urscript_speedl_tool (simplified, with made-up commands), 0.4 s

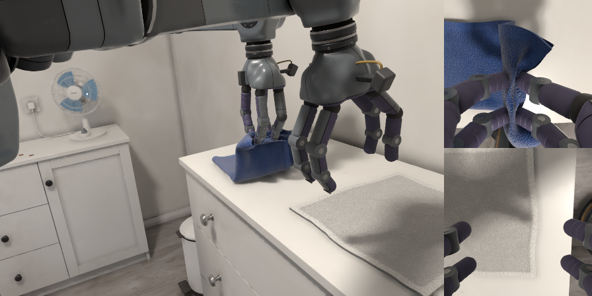R 177 216 521, 15 99 7, -91 16 -38, 99, tips 22 -59 176, 22 59 176, -22 59 176, -22 -59 176. L 76 246 811, 0 100 0, 36 0 -93, 3, tips 22 6 176, 22 -17 176, -22 -16 176, -22 4 176. Camera 1313, -3 31 95, 99 10 0

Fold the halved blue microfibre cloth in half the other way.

right: speedl(in_tool([0.000, 0.000, 0.000, 0.00, 0.00, 0.00]), a=5)
right: rq_move(87)
right: set_thumb([0.000, 0.000, 0.000])
right: set_index([0.000, 0.000, 0.000])
right: set_middle([0.000, 0.000, 0.000])
right: set_ring([0.000, 0.000, 0.000])
left: speedl(in_tool([-0.002, -0.139, 0.081, -0.01, 0.02, -0.06]), a=5)
left: rq_move(255)
left: set_thumb([0.000, 0.000, 0.000])
left: set_index([0.000, 0.000, 0.000])
left: set_middle([0.000, 0.000, 0.000])
left: set_ring([0.000, 0.000, 0.000])
